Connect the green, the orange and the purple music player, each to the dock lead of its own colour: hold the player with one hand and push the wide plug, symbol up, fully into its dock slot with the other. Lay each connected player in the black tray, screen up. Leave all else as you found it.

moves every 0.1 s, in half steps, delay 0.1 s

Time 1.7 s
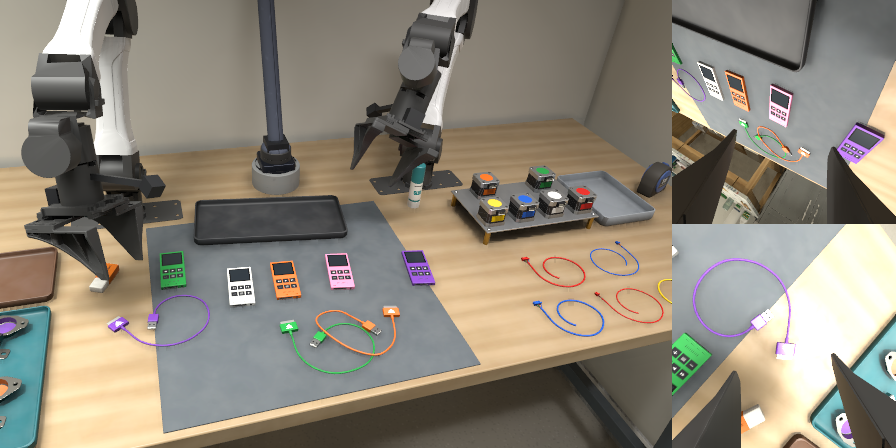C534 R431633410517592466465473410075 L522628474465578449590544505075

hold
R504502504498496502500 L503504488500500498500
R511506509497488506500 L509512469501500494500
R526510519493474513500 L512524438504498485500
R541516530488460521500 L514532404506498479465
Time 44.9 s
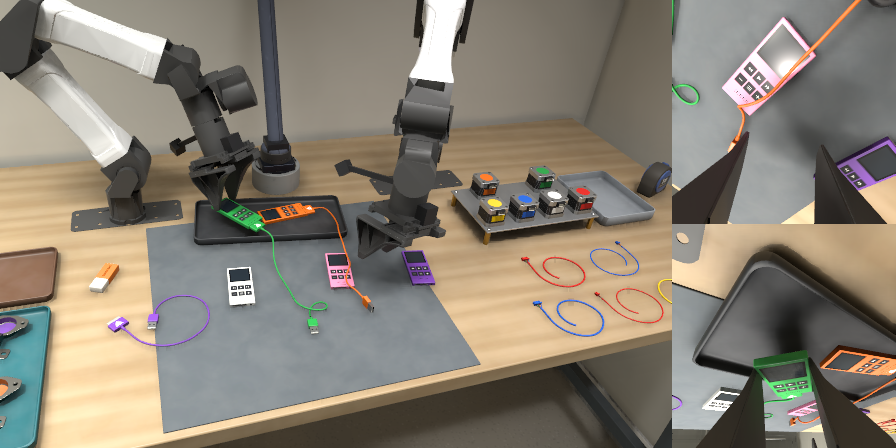C534 R458647482543587476560492580039 L525646443490597478575522563056

R491502509 L569514541464548462500
L565518541464548462500
L559518542466546463500
L550516535471538469500
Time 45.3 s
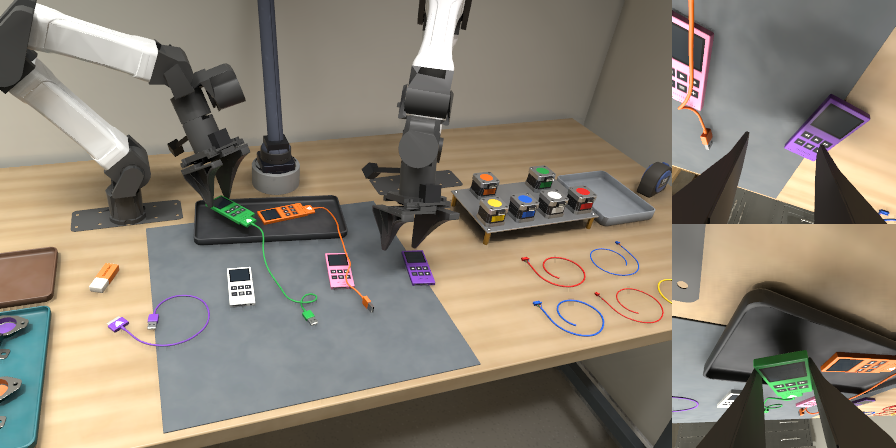C534 R455648485545585472564491576039 L537649450502591458593514534056

L537510524478528478500
L523506512487516487500
hold
hold
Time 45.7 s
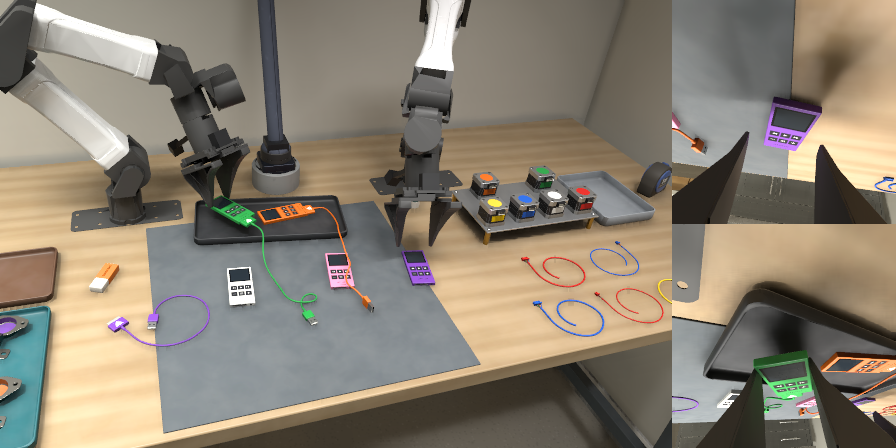C534 R455648485545585472564491576039 L543651455505583444599504515056

hold
R498510500
R498520500
R498528500
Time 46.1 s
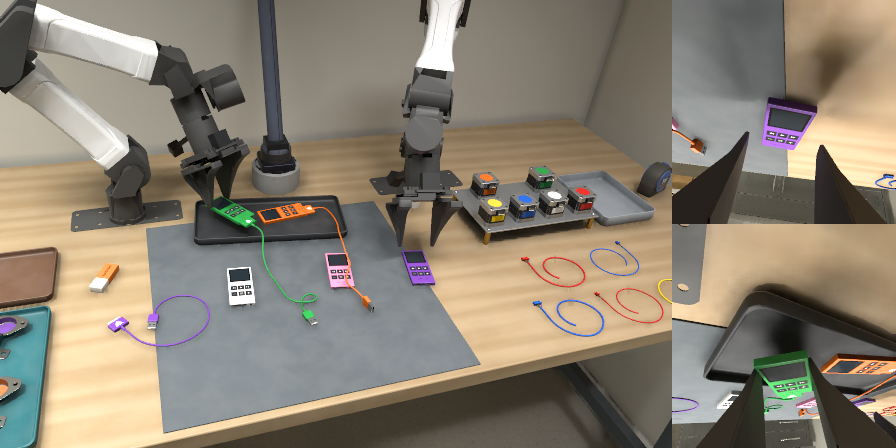C534 R455649485545585472564491576039 L544651455505583444599503514056

R502530502
R502528502
R502522502
R500514500
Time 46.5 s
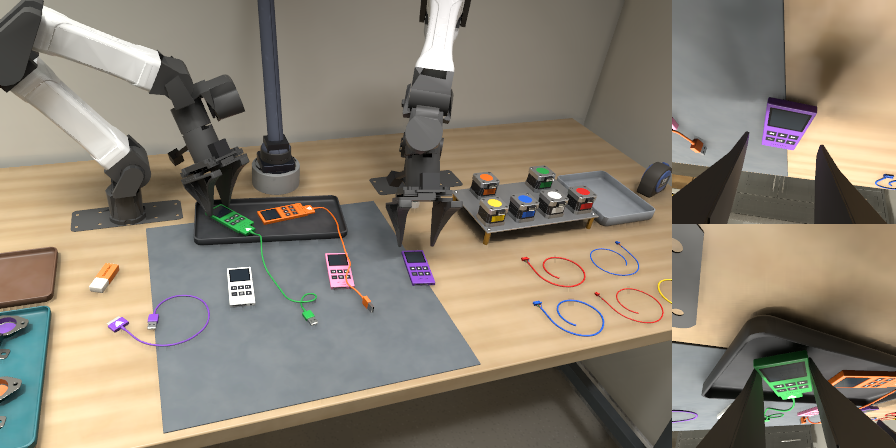C534 R455653485546584471564491576039 L544651455505583444599503514056

R498508500498500500512
hold
hold
hold
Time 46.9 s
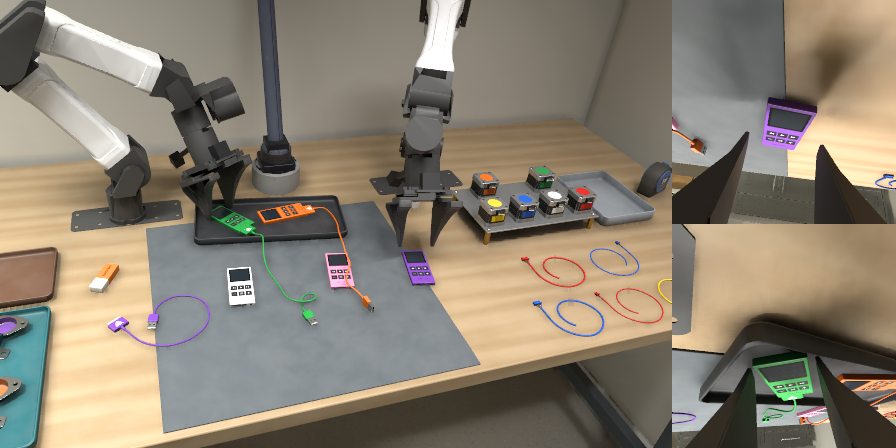C534 R455654486546584471564491576051 L544651455505583444599503514056

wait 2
R500494498500500500500
R504484500
R504470500502500500500
R505460491502500502500
R508466461503500512500
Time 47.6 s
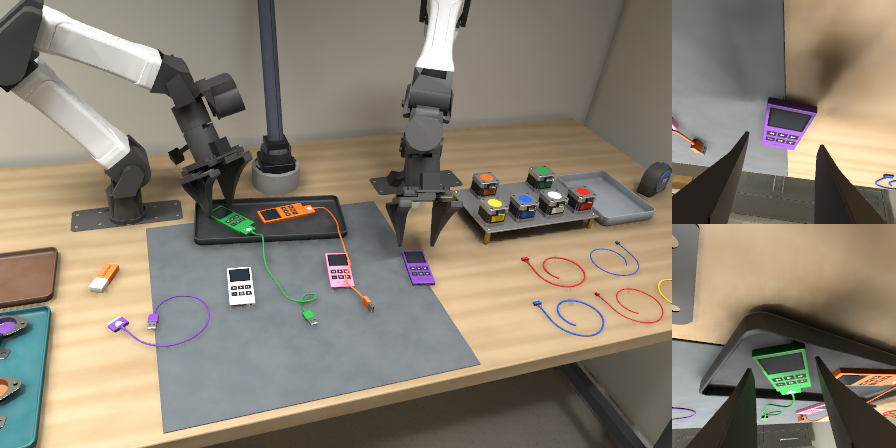C534 R456651485546584471564491576051 L544651455505583444599503514056

R510478426502502522500
R513484396503502528500
R513486378503502530489
R508490366507500523500
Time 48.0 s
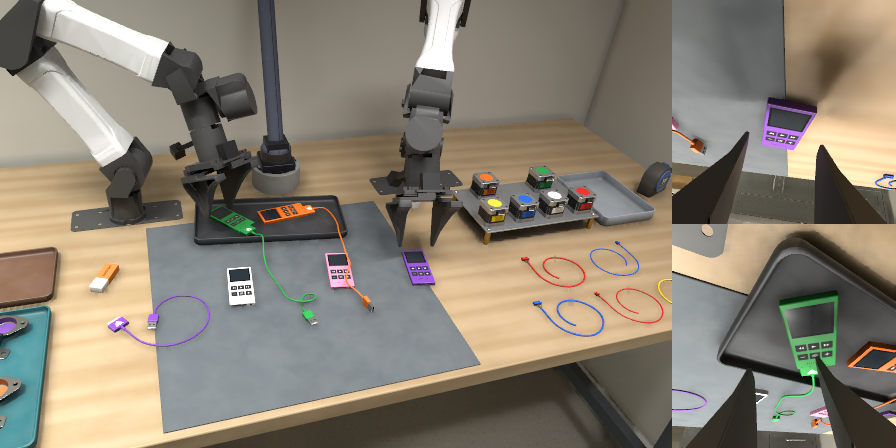C534 R457648472535590472565498576051 L544651455505583444599503514056

R495496362508500517500
R477500362509500511500
R465502363509500507500
R453500362508500501500
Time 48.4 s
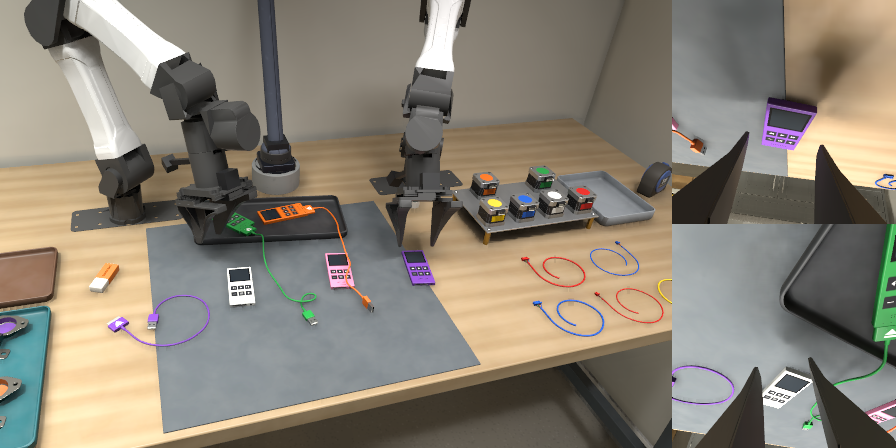C534 R456647449525594476565502576040 L544651455505583444599503514056

R441500363
R428502371504500496500
R417506380499500494500
R408512391497500492500
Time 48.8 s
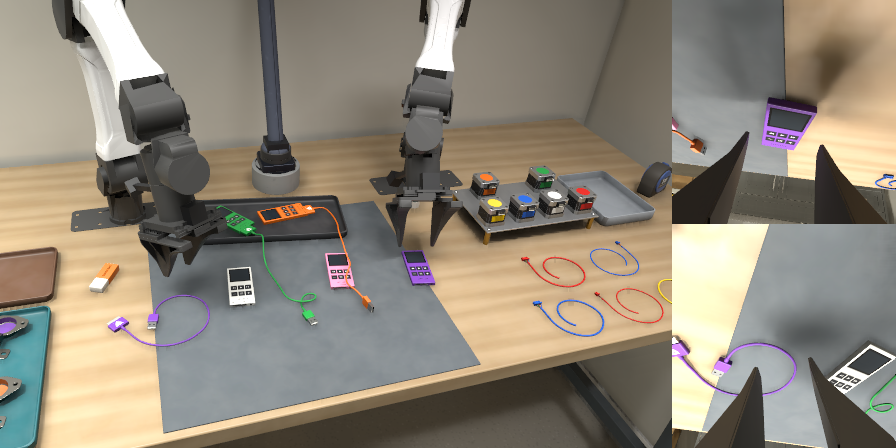C534 R445647426526594479564499577040 L544651455505583444599503514056

R407514399495500490500
R419512418
R439510438497500494500
R464506464
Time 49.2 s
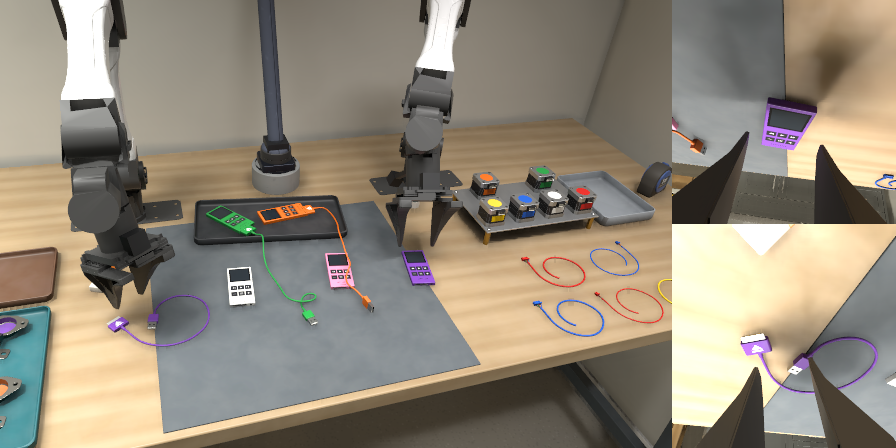C534 R430650410530593477564498577040 L544651455505583444599503514056

R482502482
hold
hold
R504512496502502500500
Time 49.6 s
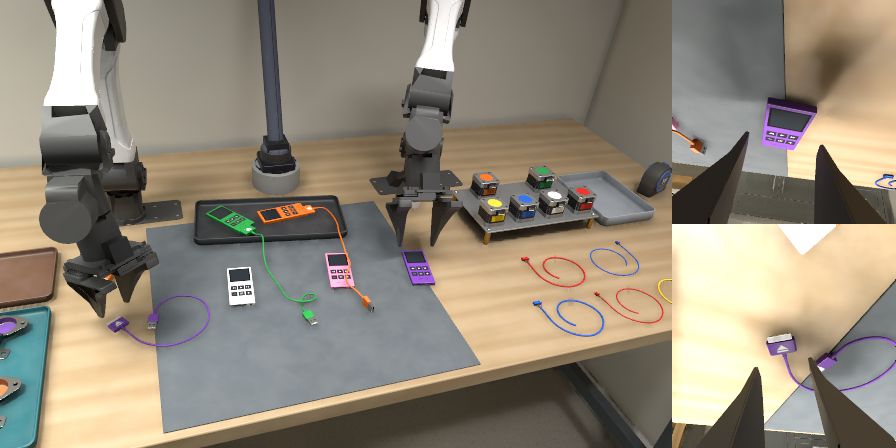C534 R427650407531592477564498577040 L544651455505583444599503514056

R508522495
R507532493502502502500
R508536495
R506536497
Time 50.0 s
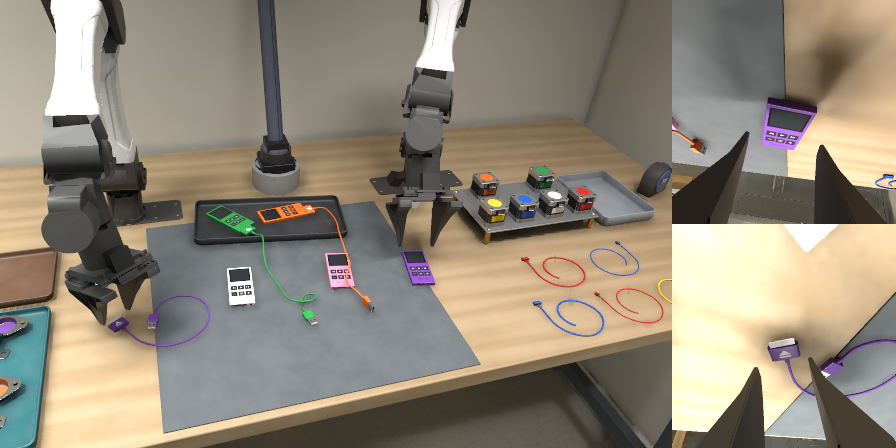C534 R428653406530592477565498576040 L544651455505583444599503514056

R502530500
R500520502
hold
R500508502500500500478
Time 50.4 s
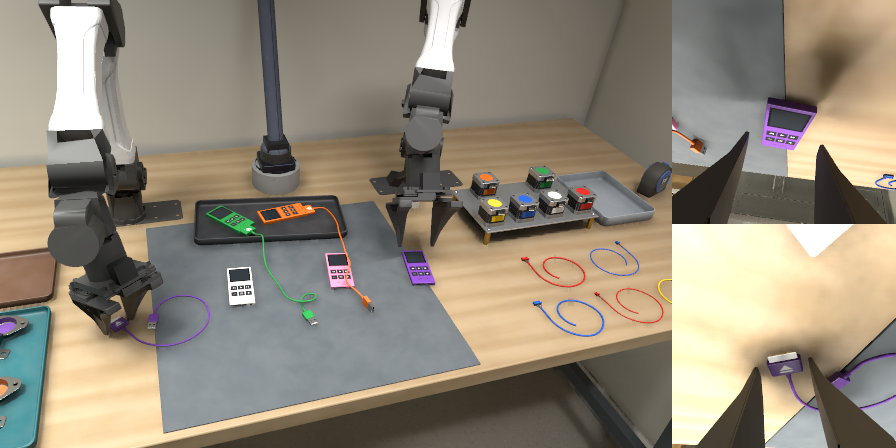C534 R429657406530593477565498576040 L544651455505583444599503514056

hold
hold
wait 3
R500496500500506500490
R502482498500512500500
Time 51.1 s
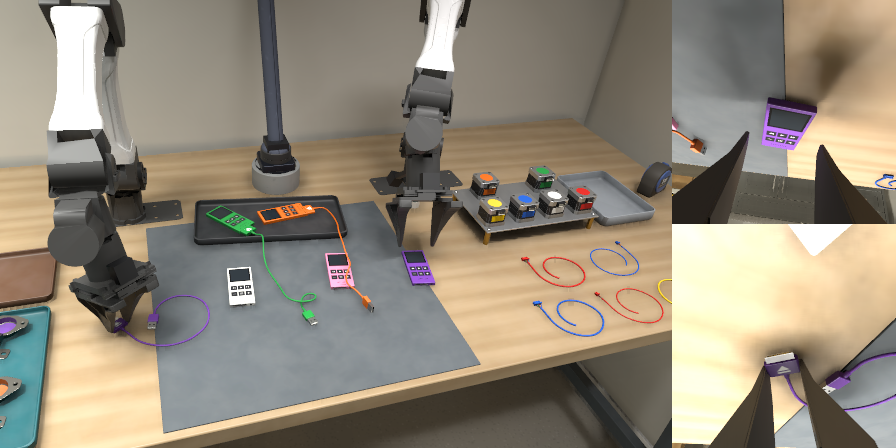C534 R429657406531592477565498576025 L544651455505583444599503514056

R512466501500524500500
R526452501500538500500
R551450503500552498500
R571454506500562498500
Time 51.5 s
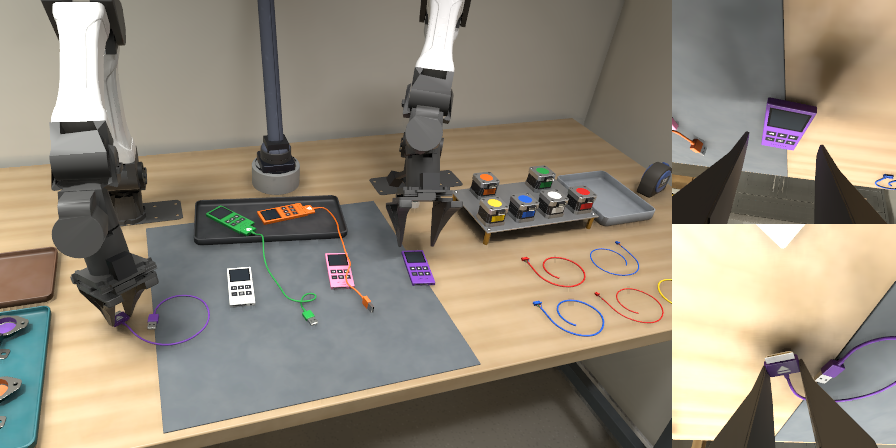C534 R430653406527593475574497568025 L544651455505583444599503514056

R584468511502566500500
R588478515504568500500
R588488517504568500500
R586496517504568500500
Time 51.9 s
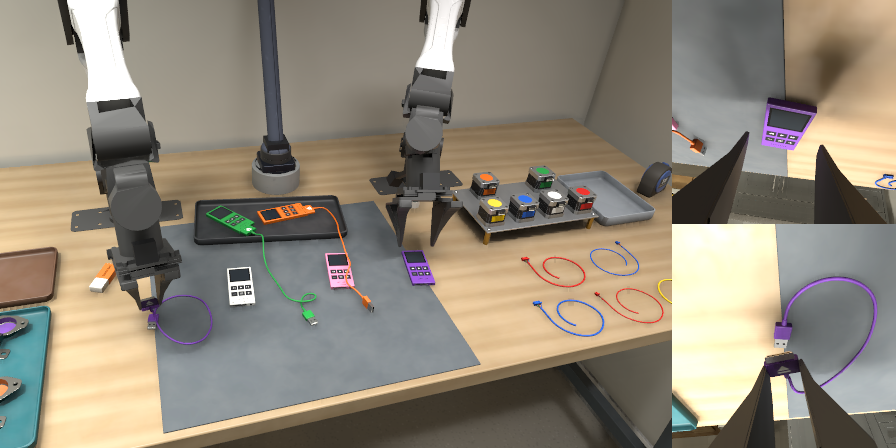C534 R443647408517593467593496535025 L544651455505583444599503514056

R587500519506568499500
R588500519504570500500
R588500515504568500500
R590504513504568502500
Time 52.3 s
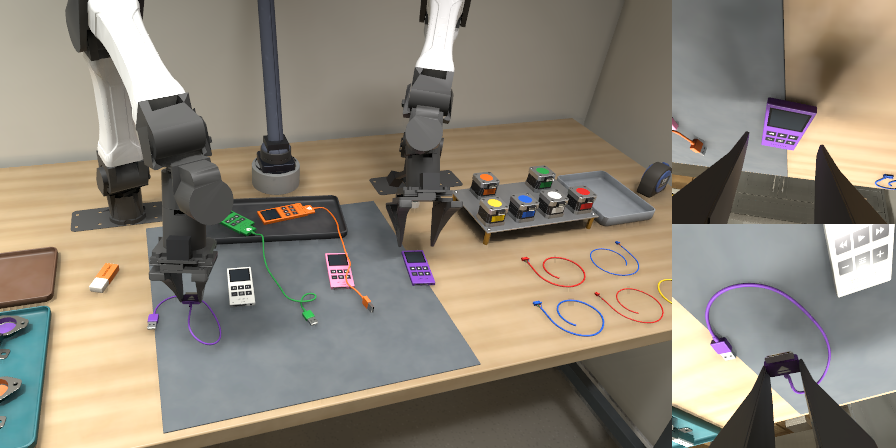C534 R458647411504594466600494494025 L544651455505583444599503514056

R590512513504568502500
R588520513504568500500
R584526513504566500500
R578530514504562500500
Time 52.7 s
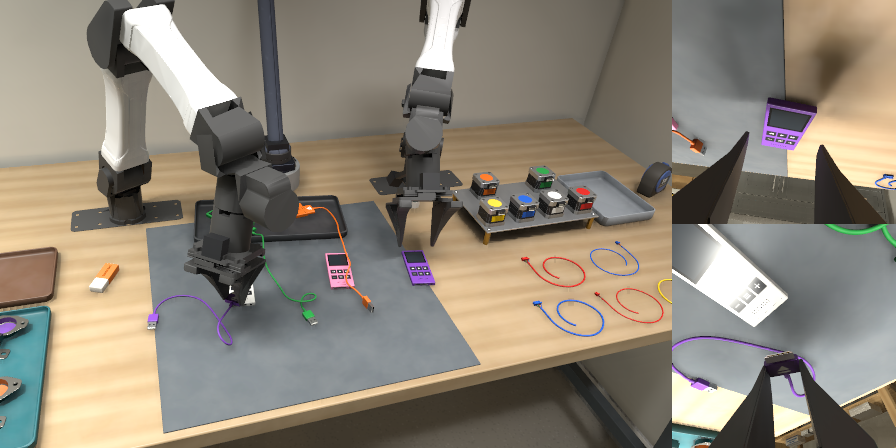C534 R474649413491595470589494455025 L544651455505583444599503514056

R560536512504554500500
R535540510504542500500
R513538507504530502500
R502530504504518502500
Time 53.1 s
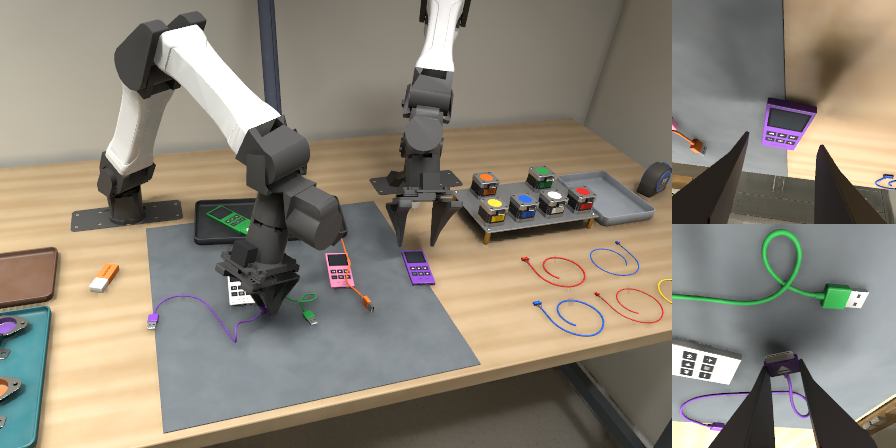C534 R484654415483596477569495428025 L544651455505583444599503514056

R500518502502510502500
R502510504500504500515
hold
hold
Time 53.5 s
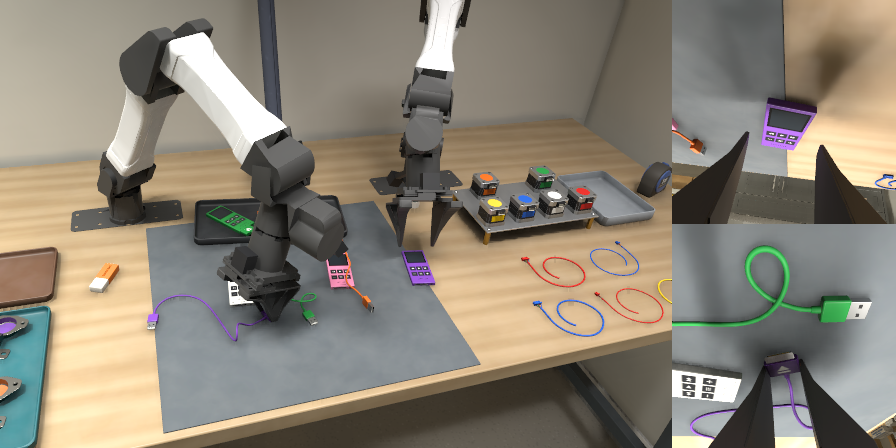C534 R485657415480596479563496423027 L544651455505583444599503514056

R495512509504500504500
R495510509
R496500504508500499500
R498488500511498493500
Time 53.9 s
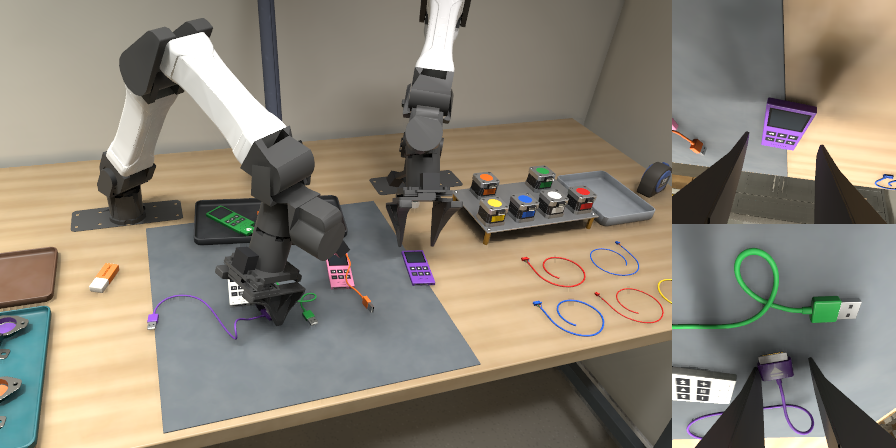C534 R485657414481596478563494423040 L544651455505583444599503514056

R498482500520498482500
R494480499527498471500
R494482497536500460500
R494486499541498451500
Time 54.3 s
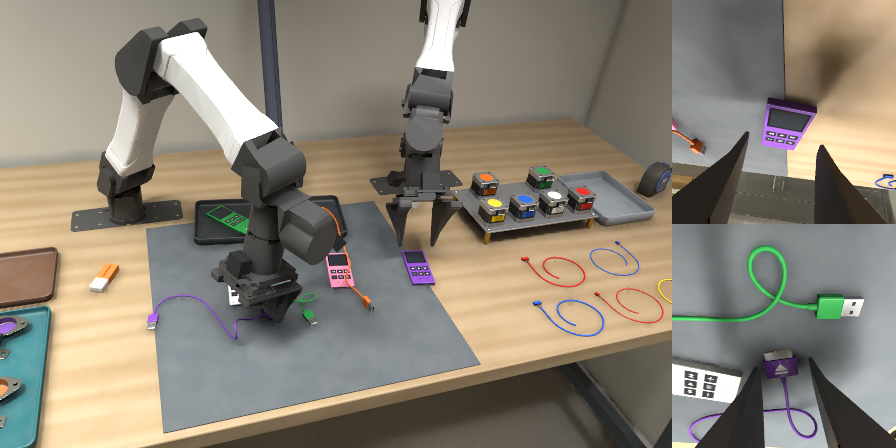C534 R484655414489599488563497423040 L544651455505583444599503514056

R496488500545498447500
R498484500544498445500
R500482496545498447500
R499486494543500449500
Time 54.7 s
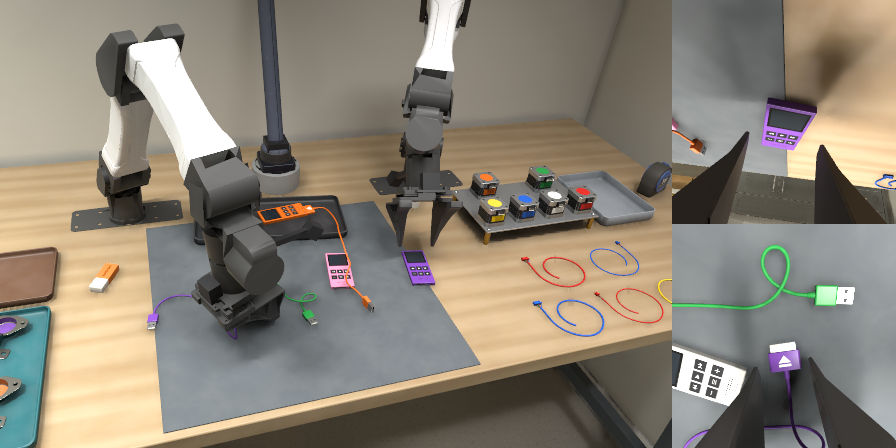C534 R484653414519597513564498423040 L544651455505583444599503514056

R499490492534500460500
R497492494523500471500
R499494494512500483500
R500496496507500491500
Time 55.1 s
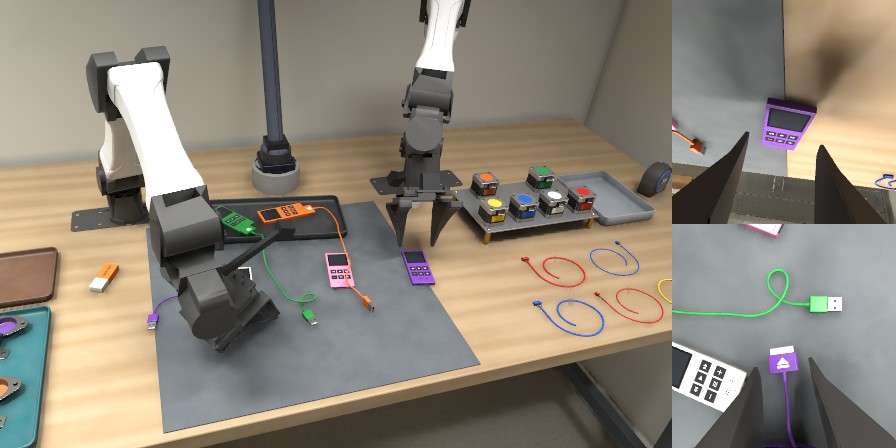C534 R483652414542585532564498423040 L544651455505583444599503514056

R500500498504500498500
hold
R500502500 L502500502
R505506508502506500500 L500510502502500498500
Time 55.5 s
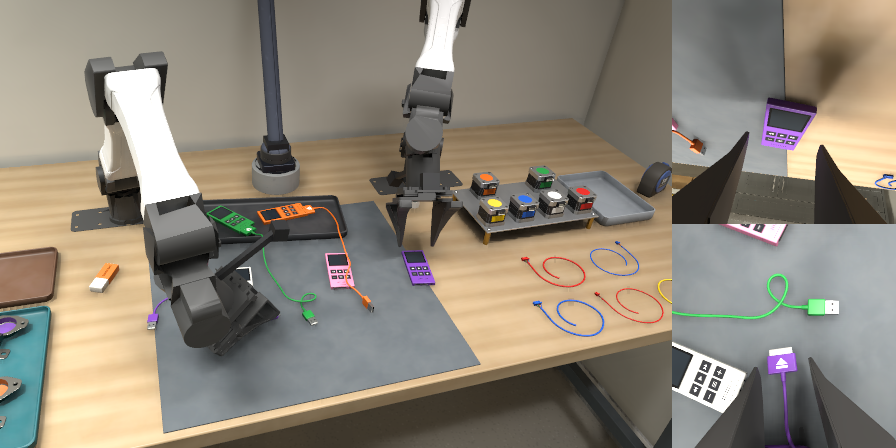C534 R484651414545583535564498423040 L544651455505583444599503514056

R508514515502510502500 L498522504504498498500
R506524517502510502500 L496530502
R505524513 L496534502
R503516506 L498530502
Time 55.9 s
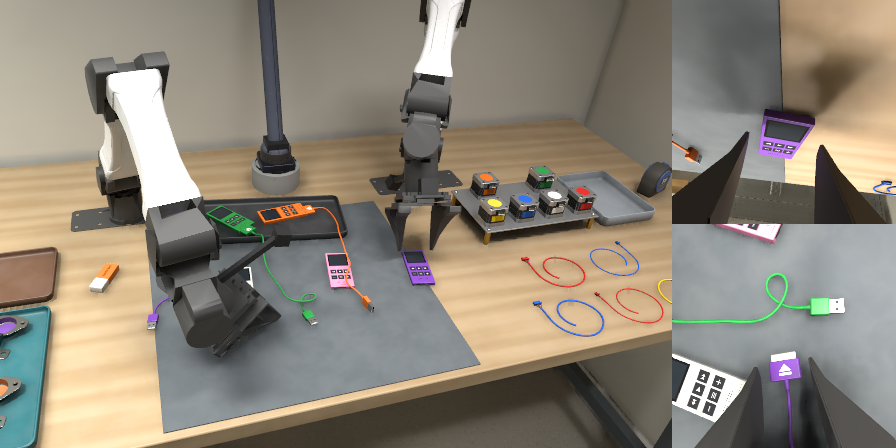C534 R484654415545583534560499420040 L543654456507583445599502515056

R501506506502500500500 L500524500
hold
hold
R499504508
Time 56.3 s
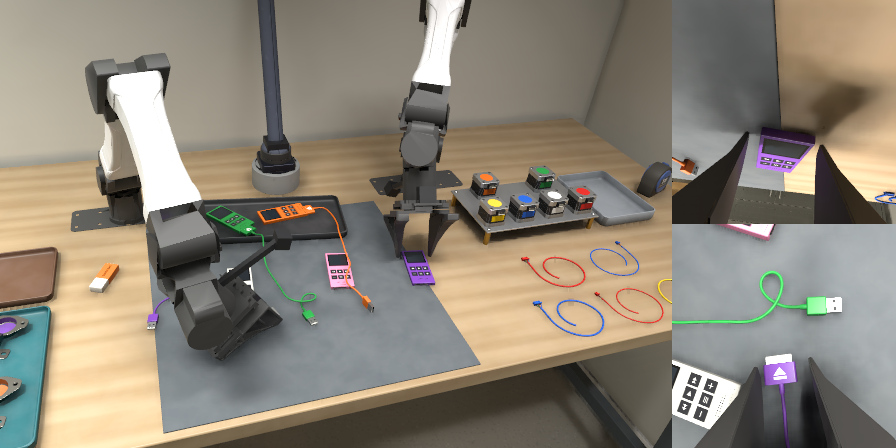C534 R485655415546583532560498420040 L543657456507583445599502515056

R499504508504500502478 L500506500500500500476
hold
hold
hold
hold
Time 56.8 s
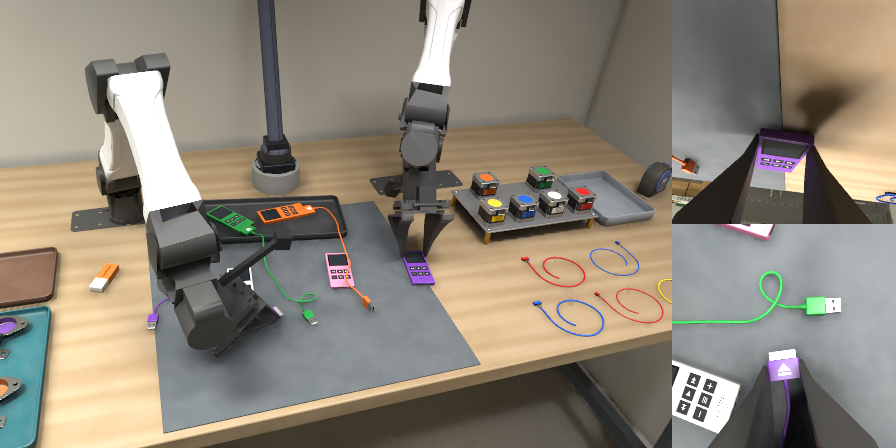C534 R485655415547583532560498420025 L543657455506583445599502514039

hold
R501492508502500502490 L500494500500500500490
R505478506 L500480498498500500500
R517462510500496502500 L498468496498506500500
R534446513496494500500 L493458491496512500500
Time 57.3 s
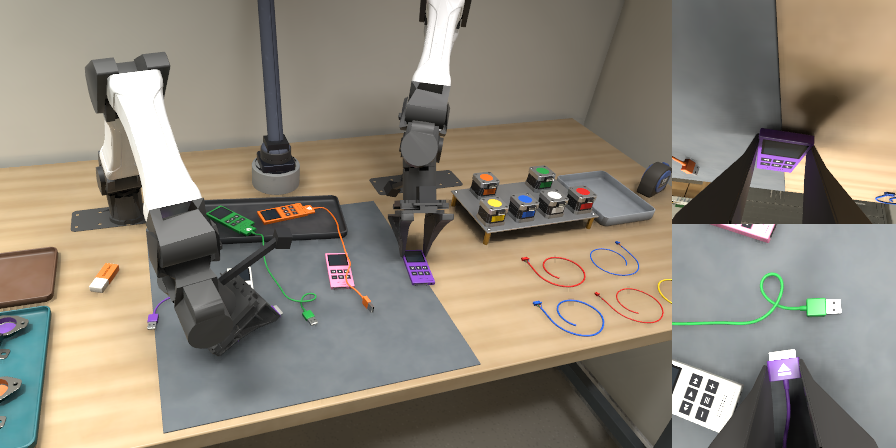C534 R485654415546583533560498420025 L543657456506583445599502514039

R567442523494490501500 L482460482496528500500
R594448532492486501500 L477470476496542500500
R611456540492484499500 L469478473496556500500
R611468542494482499500 L469484473498564498500
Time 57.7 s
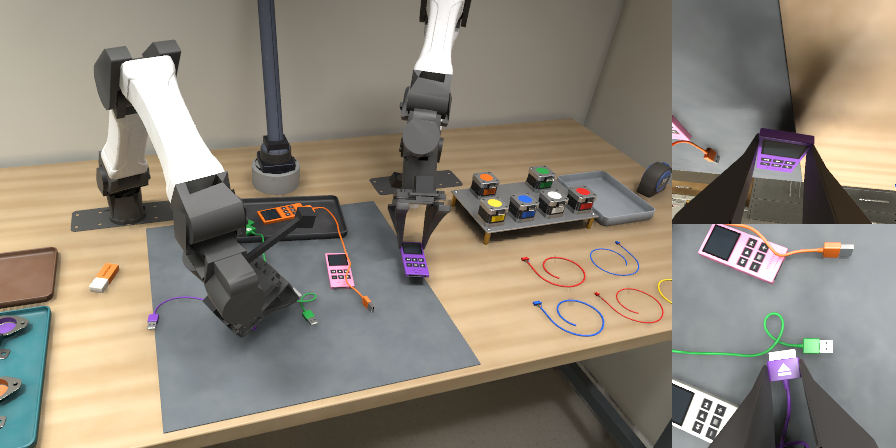C534 R495646419544584533564497423025 L541651454498583444600502501039

R595482542498486500500 L469486473498568498500
R575492540502488502500 L469488475498568498500
R546502533504494502500 L469488477498566500500
R525508524504496502500 L471490477498562500500
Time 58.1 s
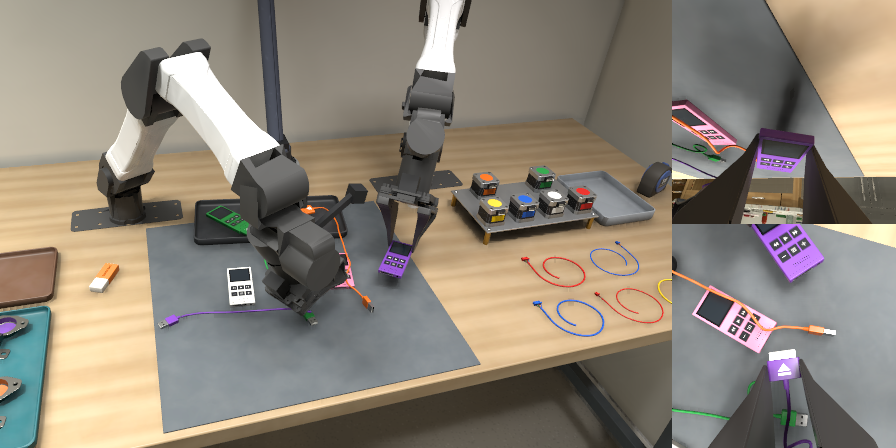C534 R512641425542584535570494429025 L536649451478583449593501462039

R512506515504498502500 L476490480498550500500
L482490484496536500500
L491492489498520500500
L497496492498510500500
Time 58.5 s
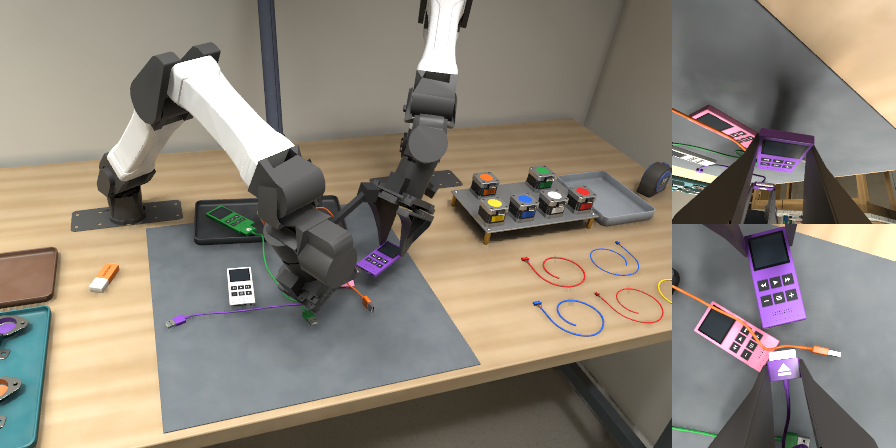C534 R514642428541584537571496430025 L531648448463583458577501436039

hold
L499496494
R502502504
R505504508502498500500
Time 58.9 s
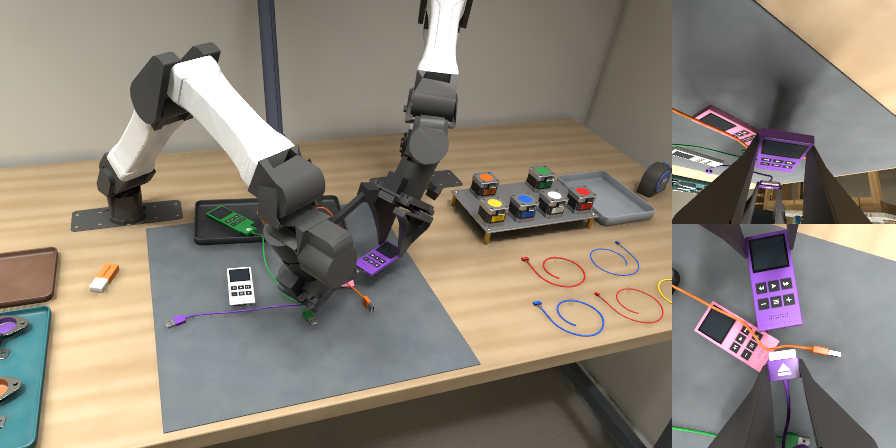C534 R514642428541584537571496430025 L531648447462583459574500433039

R507508513
R510514519502496498500
R512518523502494498500
R512518521
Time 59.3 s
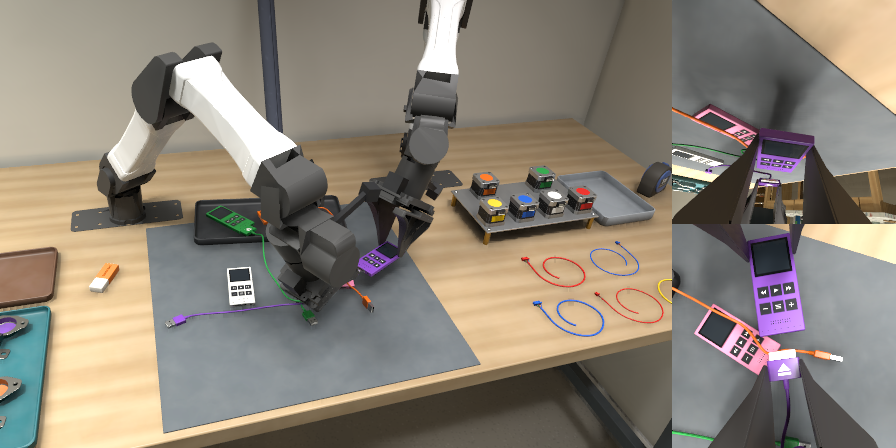C534 R515643429541583537572496431025 L531648447462583459574500433039

R510514519502496500500
R508512515504498500500
R507510511
hold
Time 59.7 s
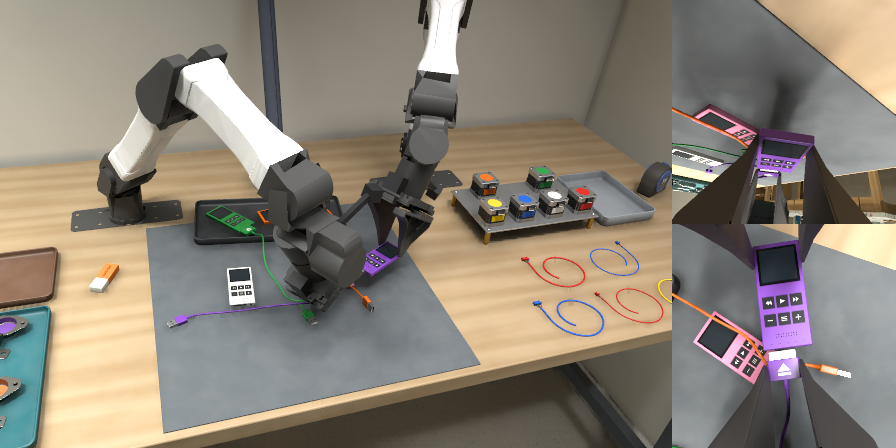C534 R517645432540583539574496433025 L531648447462583459574500433039

hold
R515492525505496493500 L485478469487504507500
R529478543509494487500 L472456443471508513500
R541464566516490480500 L455428414456512521500
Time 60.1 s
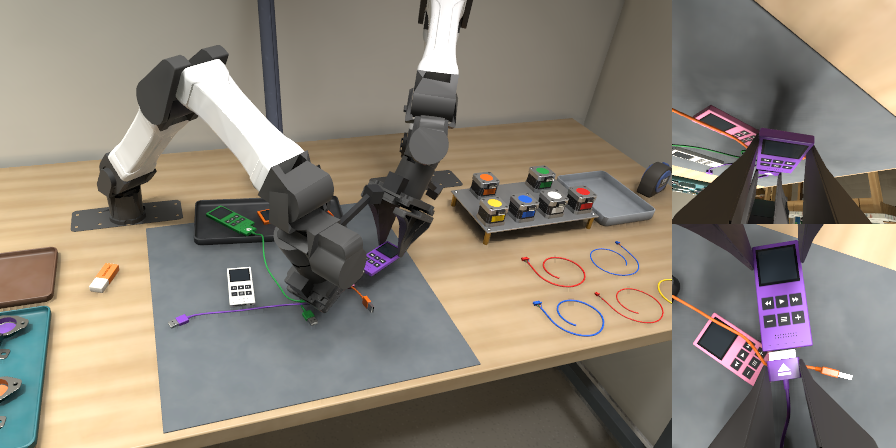C534 R517645433541583539574496432025 L531648447462583459574501432039

R552452591522484476500 L438398388438516527500
R560438612529478471500 L421368366423522534500
R564428632535474466500 L407340347410528540500
R567422642536470464500 L400326340404530540500
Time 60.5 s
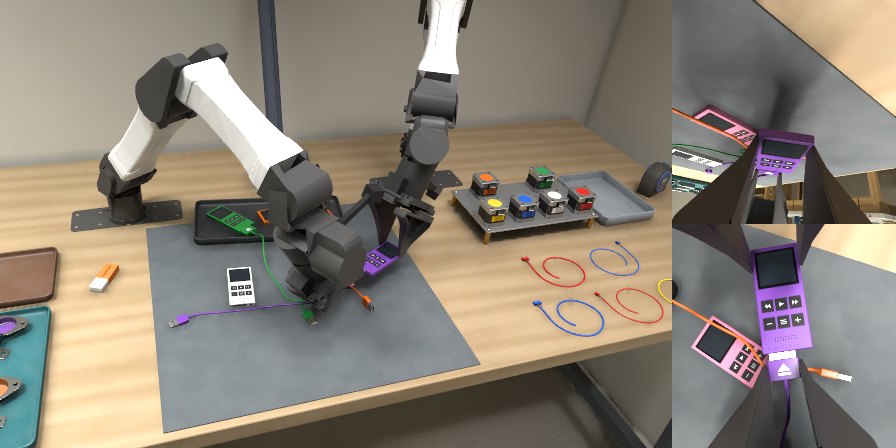C534 R519644433542582539573495432025 L530647447461582458574500432039

R566420648538468464500 L396316336400532543500
R564420646 L396314336400532543500
R561424638 L401322342404530540500
R553438617531474471500 L415354362417526533500
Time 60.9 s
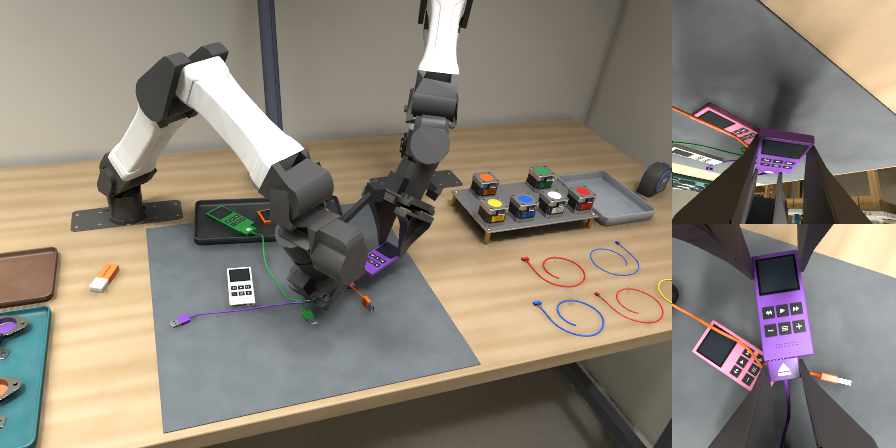C534 R520644435543581539573494432025 L530647446460581457574501432039

R542450594524480477500 L436390386435520527500
R531466567514486484500 L455424418456514519500
R518482540507492491500 L477456452475506509500
R503494510500498498500 L497484488494502501500
R490502483492504505500 L514504517509498493500
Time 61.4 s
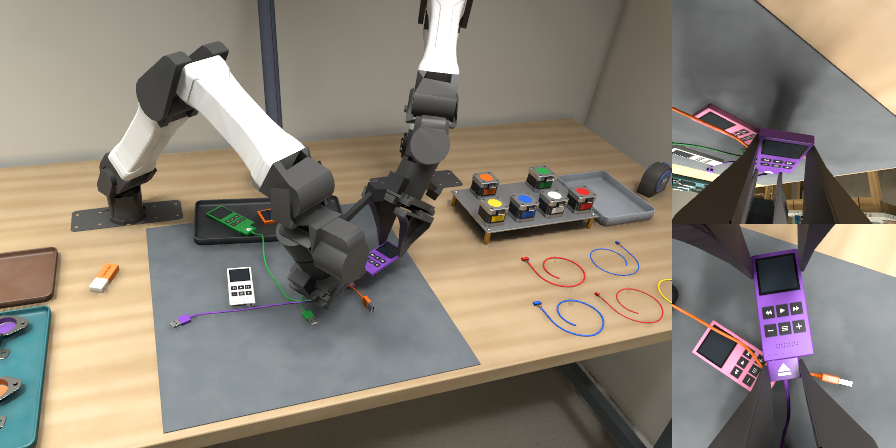C534 R519645434542583538573495432025 L531648447461582459574501432039

R487506473490506505500 L519510524513496491500
R487506473 L515510527
R495498488496502500500 L503500510506498497500
R502490502500500496500 L493490493496500500500
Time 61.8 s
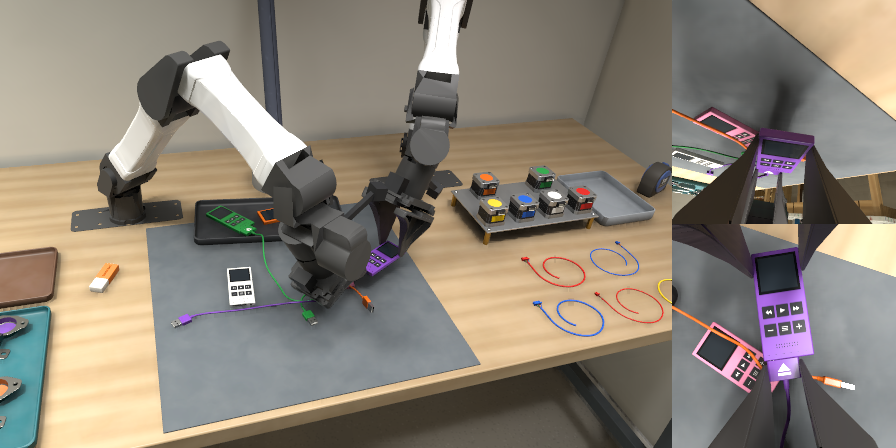C534 R518646434541584537572495431025 L531648448463584460574501433039

R502490504 L495488488494500503500
hold
R500492500500500498500
hold
R502492502
hold
R502492502500498498515
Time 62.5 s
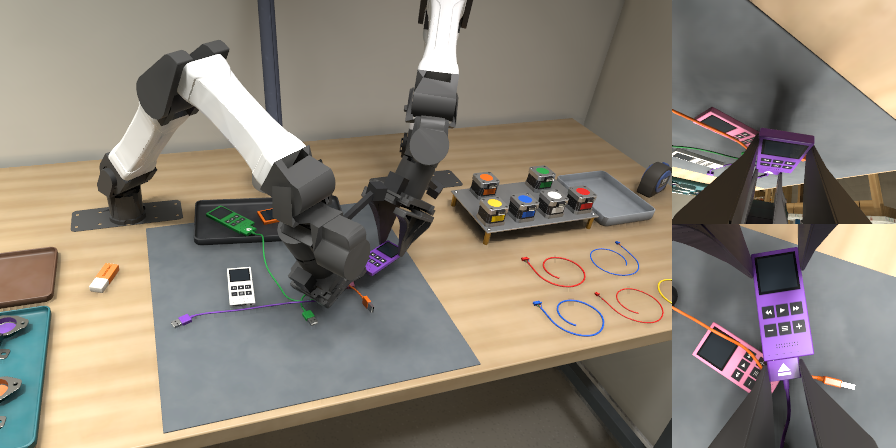C534 R518645434541583537572495431025 L531648448462583460574501432039

hold
hold
hold
R502492500
R500484496500500496500 L500490498
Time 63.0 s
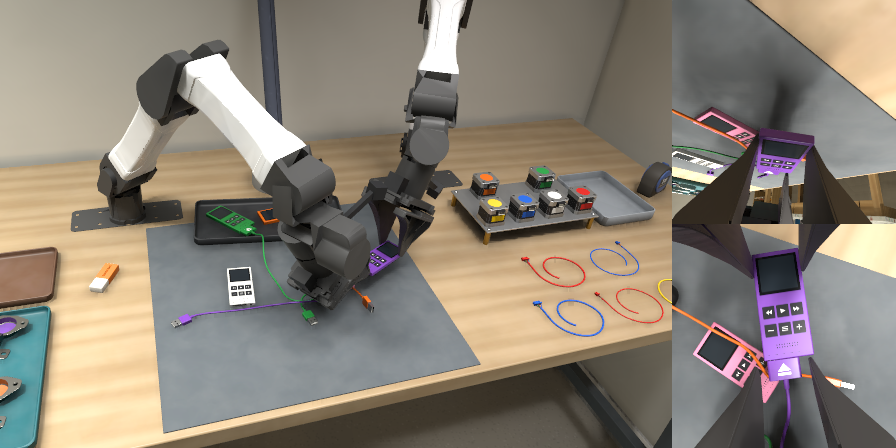C534 R518645434541583537572495431040 L531648448462583460574501432039

R495474490500500496535 L503490508496502502500
R478460482 L493488525496508502500
R457450472 L478492543498516500500
R432446467498502500500 L452494555498526500500
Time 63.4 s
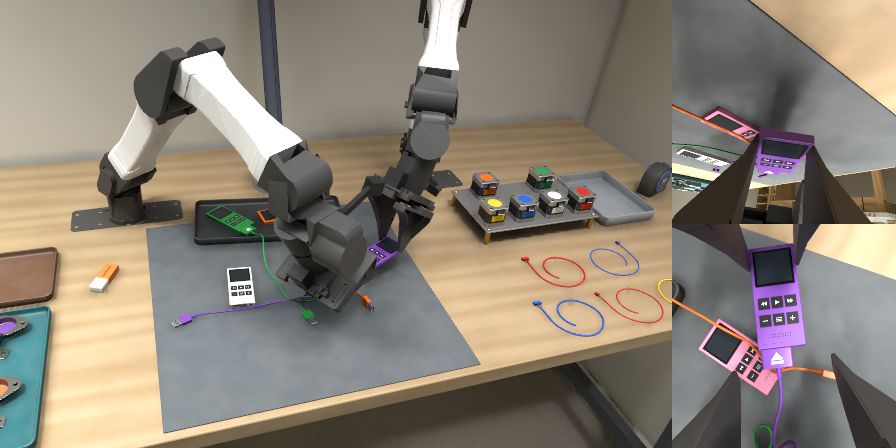C534 R516642432542583537572494431075 L531647450460583460572501431039

R416450465498502502500 L424498564500534500500
R423460472 L405500571500540500500
R440476480498500502500 L399502575498544500500
R465488490 L404508579498544500500
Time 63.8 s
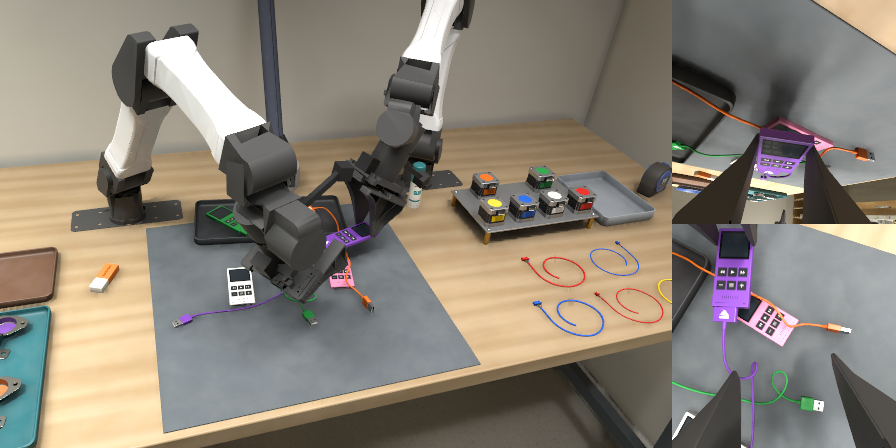C534 R504634427541584536572494431075 L518647462453583469557500418039

L414514578498542500500
L434516563498532500500
L455512545498524500500
L473506525
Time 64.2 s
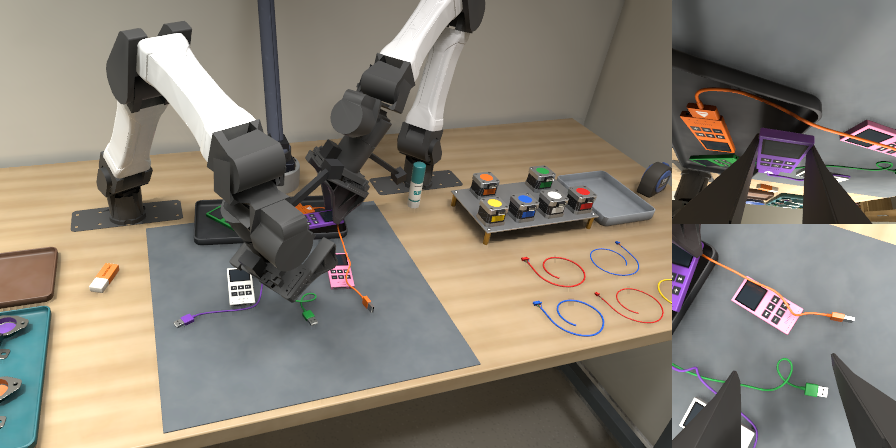C534 R501633426541584536572494431075 L505649474448583480536500407039

hold
R496496500
hold
L498502502
L496512504
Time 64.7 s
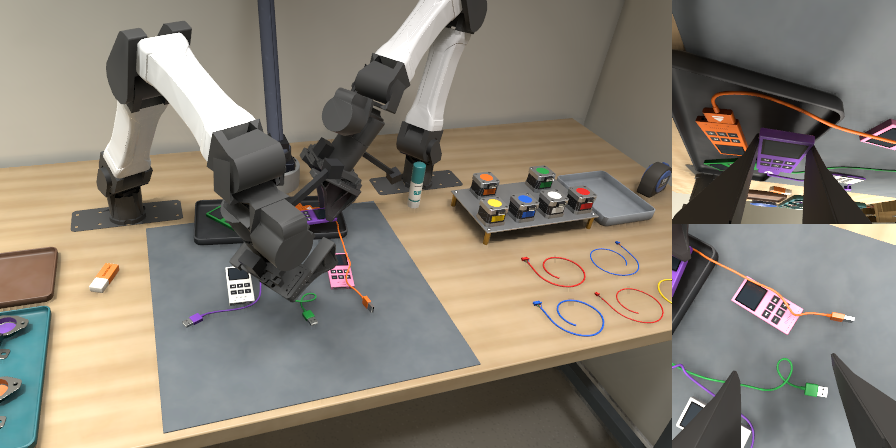C534 R501633426541584536572494431075 L503650476447583481533500406039

L495522507502500500500
L492528505
L494532503
L496528502
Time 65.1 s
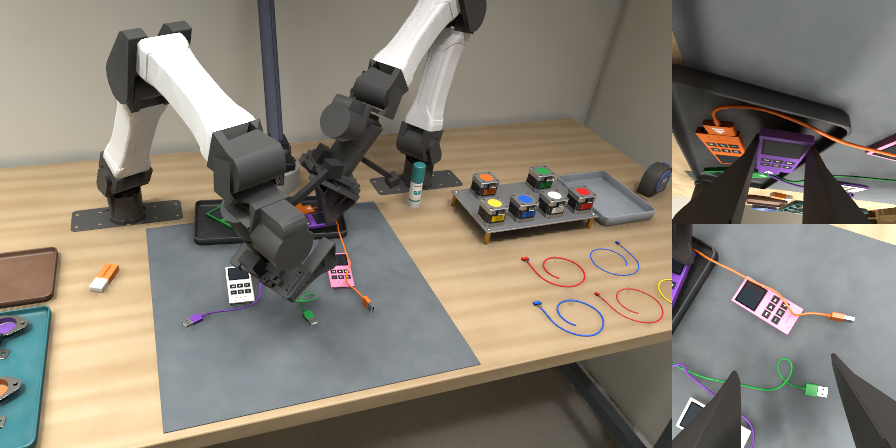C534 R501633426541584536572494431075 L502653477447583482533500406039

L498522502
L498514500
L500512502500500500512
hold
